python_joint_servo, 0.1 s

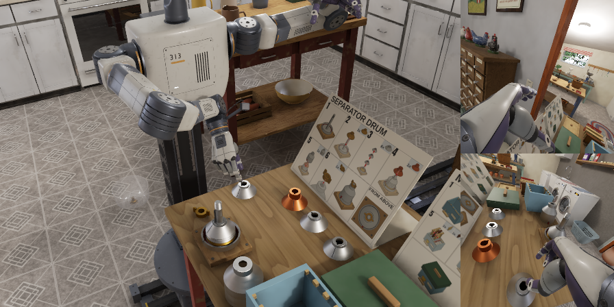R joints 89 -4 -121 128 -137 101 -4, 344 48 100, 19 31 -93, 87 -49 2, 28, tips 15 17 124, 15 77 126, 6 43 74, -10 41 66, -22 39 60. L joints 72 90 -11 144 73 -92 116, 390 330 556, 78 -35 -53, -53 -81 -24, 96, tips 15 12 123, 21 -106 124, 4 -106 125, -13 -107 122, -28 -104 102. Torso joints 763. Camera 1282 -403 913, -74 33 -58, 44 90 -5
right.servo_j([1.562, -0.069, -2.117, 2.239, -2.388, 1.760, -0.063])
right.gripper.move(0.028)
right.move_thumb(0.015, 0.017, 0.124)
right.move_index(0.015, 0.077, 0.126)
right.move_middle(0.006, 0.043, 0.074)
right.move_ring(-0.010, 0.041, 0.066)
right.move_little(-0.022, 0.039, 0.060)
left.servo_j([1.252, 1.579, -0.184, 2.506, 1.276, -1.610, 2.027])
left.gripper.move(0.096)
left.move_thumb(0.015, 0.012, 0.123)
left.move_index(0.021, -0.106, 0.124)
left.move_middle(0.004, -0.106, 0.125)
left.move_ring(-0.013, -0.107, 0.122)
left.move_little(-0.028, -0.104, 0.102)
torso.move(0.763)

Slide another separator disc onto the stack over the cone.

right.servo_j([1.467, -0.082, -2.140, 2.216, -2.507, 1.771, -0.142])
right.move_thumb(0.015, 0.016, 0.124)
right.move_index(0.015, 0.076, 0.126)
right.move_ring(-0.010, 0.041, 0.065)
right.move_little(-0.021, 0.039, 0.059)
left.servo_j([1.253, 1.566, -0.181, 2.505, 1.272, -1.622, 2.024])
